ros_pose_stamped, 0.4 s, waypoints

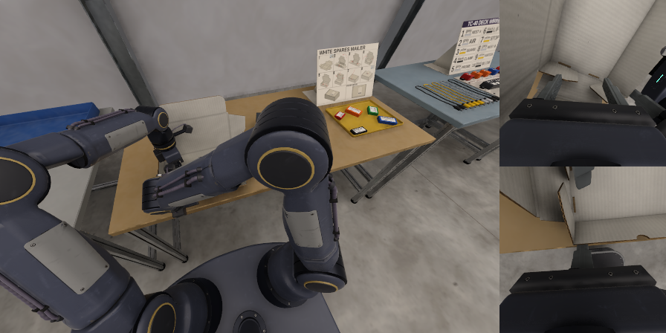R 355 111 56, 36 -1 -93, -1 -100 0, 0. L 497 115 86, -5 -2 -100, -95 -31 5, 80. Base. Head -18 52. Camera 43 -23 598, 58 -19 -79, -31 -95 0
right_pose: {position: {x: 0.3554, y: 0.1113, z: 0.0558}, orientation: {x: 0.983, y: -0.004, z: 0.184, w: 0.003}}
right_gripper: {position: 0.0000}
left_pose: {position: {x: 0.4969, y: 0.1152, z: 0.0856}, orientation: {x: 0.808, y: -0.589, z: -0.014, w: 0.021}}
left_gripper: {position: 0.0797}
base: {forward: 0.0000, left: 0.0000, turn_left: 0.000}
head: {pan: -0.315, tilt: 0.907}

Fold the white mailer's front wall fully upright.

right_pose: {position: {x: 0.3846, y: 0.1115, z: 0.0682}, orientation: {x: 0.963, y: -0.005, z: 0.271, w: 0.000}}
left_pose: {position: {x: 0.4925, y: 0.1145, z: 0.0791}, orientation: {x: 0.807, y: -0.589, z: -0.021, w: 0.028}}
left_gripper: {position: 0.0798}
base: {forward: 0.0000, left: 0.0001, turn_left: 0.000}
